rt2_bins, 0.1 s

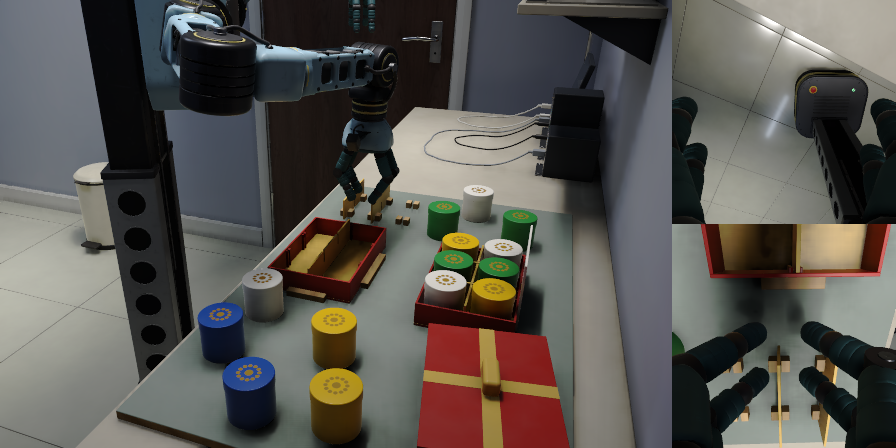R 357 -295 88, -3 0 -100, -91 41 2, 22, tips 19 -19 131, 19 19 131, -19 19 131, -19 -19 131. L 413 298 306, 0 0 -100, 0 -100 0, 112, tips 19 66 131, 19 -66 131, -19 -66 131, -19 66 131. Base. Camera 235 -1237 475, 7 90 -43, 100 -7 0

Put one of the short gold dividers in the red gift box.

0 134 139 129 129 125 129 204 128 128 128 128 128 128 128 128 128 128 128 128 128 128 128 128 128 128 0 128 128 128 128 128 128 128 128 128 128 128 128 128 128 128
